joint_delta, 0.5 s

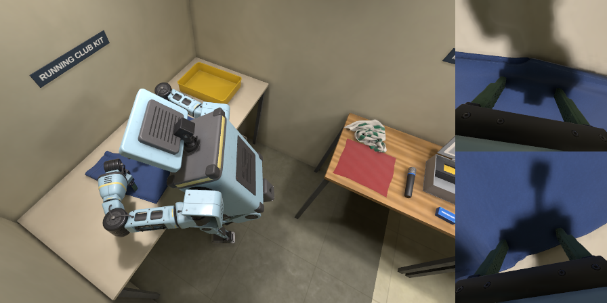R joints 126 36 -105 112 89 -78 6, 466 -143 16, 0 0 -100, 93 -36 0, 89. L joints 118 16 -94 86 -93 85 -40, 534 39 17, 0 2 -100, 94 -35 0, 90. Torso joints 345. Base. Camera -63 563 1204, 3 -55 -83, -100 -6 0

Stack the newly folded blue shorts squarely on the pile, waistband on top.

R496500499499496503495492 L496497498493500499496491 B500500500
